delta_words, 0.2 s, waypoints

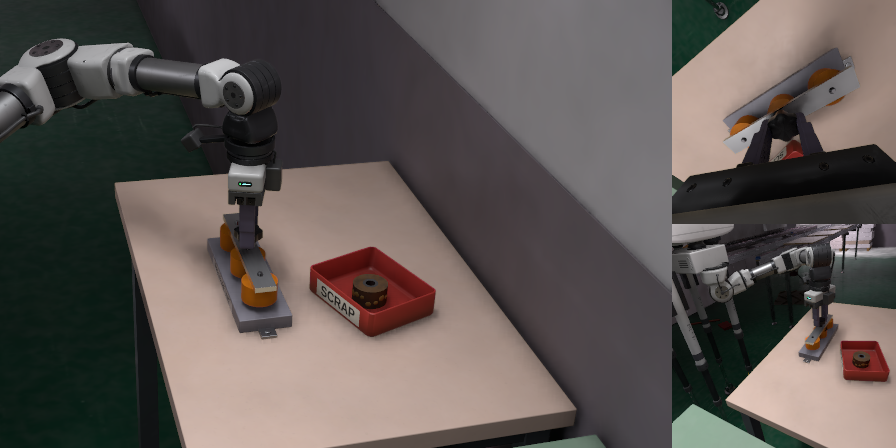R -83 791 1409, 1 100 0, 4 0 100, 33. Camera 882, 3 48 88, 100 -5 0

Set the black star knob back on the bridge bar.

R left 1 down 1 away 1 cw 15 close 33
